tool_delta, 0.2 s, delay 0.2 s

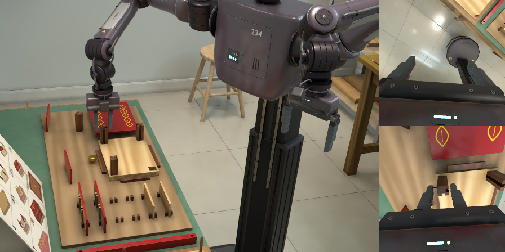R -242 1006 1784, 0 100 -1, 96 0 27, 35. L 322 678 1203, 0 100 0, -74 0 68, 110. Base. Camera 1103, 3 48 87, 100 -6 0

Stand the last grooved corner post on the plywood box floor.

R577460473500501534500 L499500500500500500500 B500500500
